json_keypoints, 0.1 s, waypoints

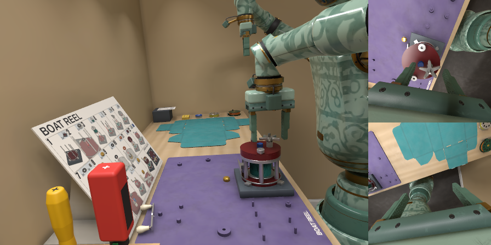R 391 -238 371, 0 0 -100, 0 -100 0, 110. L 364 266 150, 1 0 -100, -98 -18 0, 68. Base. Camera 446 907 358, 21 -95 -24, -98 -19 -10
{"right": {"points": [391.5, -237.7, 490.9, 391.3, -172.6, 371.0, 391.3, -302.6, 370.9]}, "left": {"points": [363.4, 266.0, 270.1, 320.7, 257.8, 149.9, 407.3, 273.3, 150.3]}, "base": [0.0, 0.0, 0.000]}

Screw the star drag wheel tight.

{"right": {"points": [391.3, -237.6, 490.8, 391.2, -172.6, 370.8, 391.2, -302.6, 370.8]}, "left": {"points": [365.2, 267.9, 270.4, 332.0, 239.8, 150.3, 399.7, 295.9, 150.6]}, "base": [0.2, -0.4, 0.000]}
